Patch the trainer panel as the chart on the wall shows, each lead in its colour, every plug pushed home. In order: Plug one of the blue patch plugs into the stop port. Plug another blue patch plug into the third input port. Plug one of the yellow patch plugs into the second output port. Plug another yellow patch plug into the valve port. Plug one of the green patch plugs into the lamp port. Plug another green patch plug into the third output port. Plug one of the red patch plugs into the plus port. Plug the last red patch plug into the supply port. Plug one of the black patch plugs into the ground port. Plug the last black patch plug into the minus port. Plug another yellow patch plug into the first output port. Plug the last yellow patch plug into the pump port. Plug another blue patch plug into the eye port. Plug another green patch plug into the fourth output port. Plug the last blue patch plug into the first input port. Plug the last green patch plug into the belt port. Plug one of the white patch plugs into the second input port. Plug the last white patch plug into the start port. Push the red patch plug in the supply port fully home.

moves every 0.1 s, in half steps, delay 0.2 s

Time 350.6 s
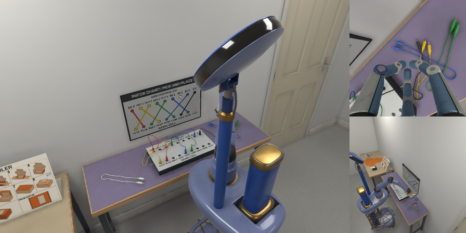C535 R572756609489592539563537431009t500487647i511506647m489506646e561649521

R530568516512538528500
R521574510505526520500
R507566505504512512500
R501548502
R499526498
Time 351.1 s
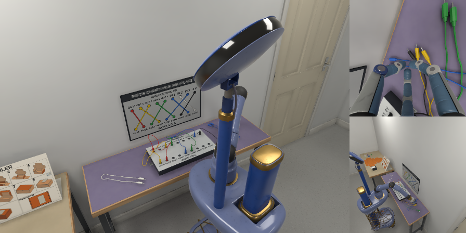C535 R581770614484585551528553420009t500487647i511506647m489506646e578660525

R497510499500500500500
hold
hold
hold
R496504518500504500500
R492512538500508500500
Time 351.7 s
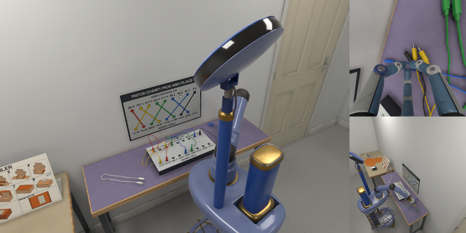C535 R581777614483584552526554420009t500487647i511506647m489506646e583665527

R490526543
R493534535
R496532520
R498522510
R499510503
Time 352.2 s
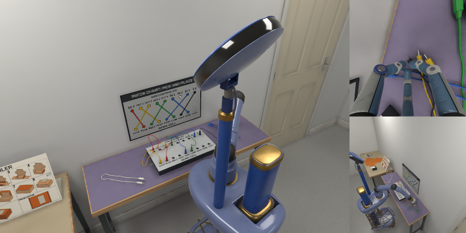C535 R579782622485584552523554419009t500487647i511506647m489506646e578672532

hold
R500504509500494500500m501501500
R499502521500488500500i501502500
R499502525500486500500i501503500
R499502525500486500500
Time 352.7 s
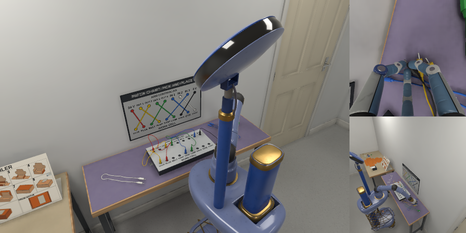C535 R579784624484584552524554420009t500487647i510505646m488506647e578675534

R499500525500486500500
R500500527502486499500m502501500
R499500525502486499500i500499500m501500500
R499498525500486500500
R499500525500486500500m499499500
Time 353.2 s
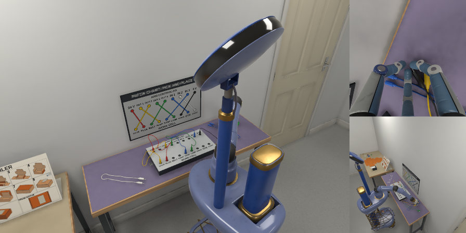C535 R579785630478584549534554423010t500487647i511507646m489507647e577682537

R500500522500486500500
R500498513
hold
R500500500
hold
